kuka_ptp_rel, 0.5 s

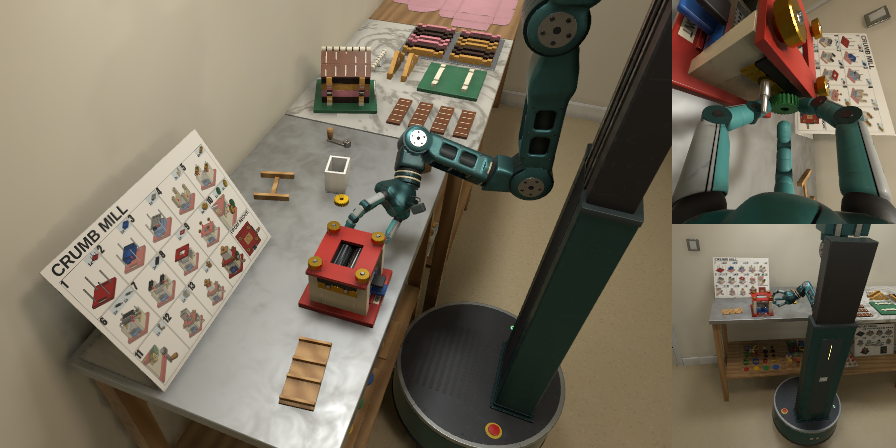R joints -10 -13 121 53 -99 0, 354 240 943, 51 79 -33, 78 -27 56, 28, tips 0 -26 152, 23 13 152, -13 7 148. Torso joints 717. Base. Camera 89 965 1700, 28 -67 -69, -92 -39 0

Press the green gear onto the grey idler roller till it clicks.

PTP_REL {A1 0.72, A2 0.25, A3 -0.53, A4 0.11, A5 -0.38, A6 -0.64}
GRIP(34.9)
SET_thumb({thumb_x 0.0, thumb_y -9.2, thumb_z 2.0})
SET_index({index_x 9.5, index_y 6.9, index_z 1.5})
SET_middle({middle_x -3.3, middle_y 2.1, middle_z -0.4})
